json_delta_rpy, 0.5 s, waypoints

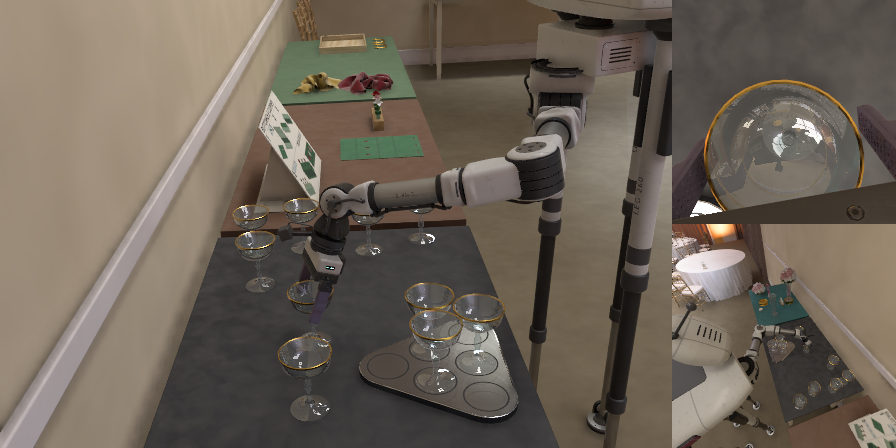R 857 62 101, 36 -2 -93, -8 -100 -1, 110. Base. Camera 1163 1199 826, -28 -86 -43, -94 34 -6

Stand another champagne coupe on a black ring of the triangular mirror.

{"arm": {"position": {"x": 0.0, "y": 0.0, "z": 0.8}, "grip": 0.77}, "base": {"forward": 0.0, "left": 0.3, "turn_left": 0.0}}
